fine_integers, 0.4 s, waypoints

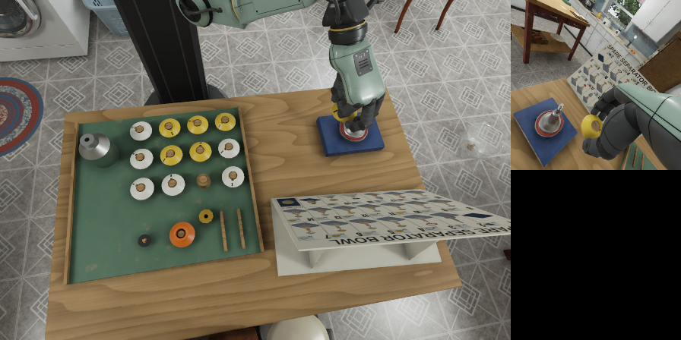R 515 458 188, 0 0 -100, 94 35 0, 49, tips 20 22 149, 31 90 150, 8 90 150, -13 51 68. Base. Camera 821 172 707, -34 11 -94, 15 99 6
51534,45796,18779,-17912,-25794,30,4899,1982,2154,14854,3083,8959,14990,761,8967,14974,-1339,5132,6757,0,0,0

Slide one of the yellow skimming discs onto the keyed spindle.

49922,53175,18753,-18137,-25637,32,3447,2055,3733,14566,2997,8250,14893,763,8157,14787,-1334,5051,6804,-2,-1,0
